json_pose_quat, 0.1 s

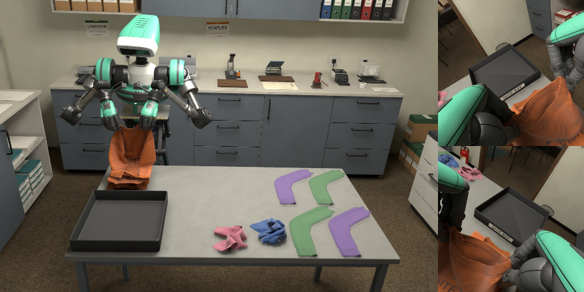R 438 -67 273, -9 23 -97, 98 18 -5, 0, tips 13 43 125, 21 53 126, 2 49 126, -12 46 122, -28 49 109. L 429 52 275, -8 -24 -97, -99 14 5, 0, tips 14 -40 125, 21 -52 126, 2 -49 126, -13 -47 121, -28 -49 109. Base. Camera 2142 345 1012, -90 5 -44, 4 100 3
{"right": {"position": [0.438, -0.067, 0.273], "rotation": [0.111, -0.640, -0.758, -0.059], "gripper": 0.000, "thumb": [0.013, 0.043, 0.125], "index": [0.021, 0.053, 0.126], "middle": [0.002, 0.049, 0.126], "ring": [-0.012, 0.046, 0.122], "little": [-0.028, 0.049, 0.109]}, "left": {"position": [0.429, 0.052, 0.275], "rotation": [0.110, 0.654, -0.746, 0.065], "gripper": 0.000, "thumb": [0.014, -0.040, 0.125], "index": [0.021, -0.052, 0.126], "middle": [0.002, -0.049, 0.126], "ring": [-0.013, -0.047, 0.121], "little": [-0.028, -0.049, 0.109]}, "base": [0.000, 0.000, 0.000]}

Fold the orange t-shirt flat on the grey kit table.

{"right": {"position": [0.434, -0.067, 0.279], "rotation": [0.107, -0.639, -0.759, -0.064], "thumb": [0.019, 0.077, 0.109], "index": [0.019, 0.031, 0.117], "middle": [0.005, 0.039, 0.120], "ring": [-0.012, 0.047, 0.122]}, "left": {"position": [0.426, 0.053, 0.278], "rotation": [0.106, 0.653, -0.747, 0.071], "thumb": [0.019, -0.075, 0.108], "index": [0.019, -0.031, 0.117], "middle": [0.005, -0.040, 0.121], "ring": [-0.013, -0.048, 0.122]}}
